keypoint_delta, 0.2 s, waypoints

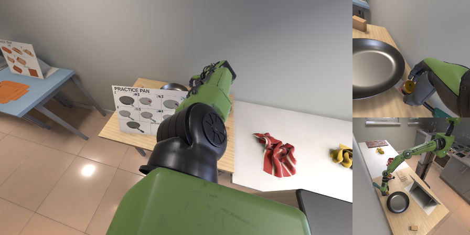R 134 628 708, -13 99 -6, -42 0 91, 43, tips 15 17 124, 24 75 125, 7 76 125, -10 41 65. Base. Head -74 56. Camera 699, 0 83 56, 100 0 0

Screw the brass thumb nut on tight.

R484499491547502521515502512t501501500m500500500r500500501 B500500500
